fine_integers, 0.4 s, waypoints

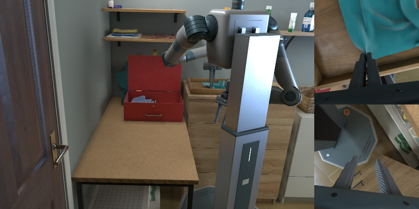R 129 -30 852, 5 19 -98, 95 30 11, 44. L 427 -169 1009, -1 -6 -100, -51 -86 5, 4. Base. Camera -1145 1046 1548, 84 -42 -34, -43 -90 2
12874,-3034,85186,-17915,-24754,-2885,4378,42662,-16943,100889,29765,-8158,152,444,0,0,0

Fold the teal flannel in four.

12899,-3035,85167,-17921,-24766,-2863,4378,42662,-16943,106889,28846,-8284,348,0,-11,4,-9
